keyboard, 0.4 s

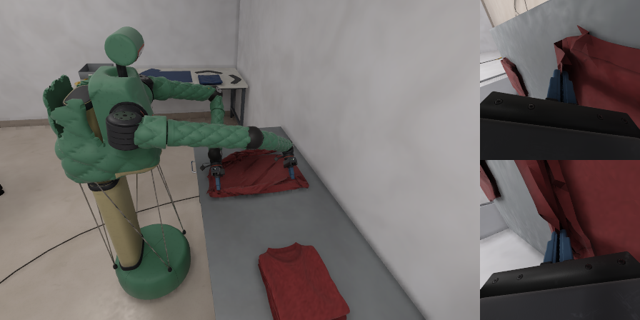R 388 974 1188, 16 66 -73, -15 75 65, 3. L -72 975 1060, 16 66 -73, 17 71 68, 2. Base. Camera 1814, 3 58 81, 100 -5 0

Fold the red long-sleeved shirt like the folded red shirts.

R> a1 f6 w6 k2 l1 x1 L> a1 f6 w5 k2 q1
